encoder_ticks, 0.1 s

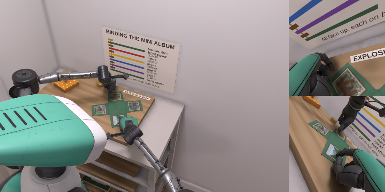R joints 81 15 -85 101 42 -46 36, 462 199 14, 14 25 -96, 48 83 28, 0, tips 32 78 94, 29 109 121, 6 40 64, -10 38 59, -22 38 54. L joints 106 74 -100 98 58 -73 79, 567 442 32, -1 -8 -100, -67 -74 6, 33, tips 15 -13 109, 16 -80 111, 6 -44 74, -10 -40 66, -21 -39 59. Torso joints 175. Base. Camera 15 -431 925, 50 56 -66, 76 -65 2
2973,2218,1078,3200,2527,1528,2457,0,32,78,94,29,109,121,6,40,64,-10,38,59,-22,38,54,3256,2891,912,3163,2708,1219,2952,33,15,-13,109,16,-80,111,6,-44,74,-10,-40,66,-21,-39,59,175,0,0,2048

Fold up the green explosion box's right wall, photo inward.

2976,2211,1072,3187,2537,1515,2452,0,32,78,94,27,100,124,6,40,64,-10,38,58,-22,38,54,3254,2888,912,3158,2709,1221,2951,34,15,-13,109,16,-81,110,6,-44,74,-10,-40,66,-21,-39,59,174,0,0,2048
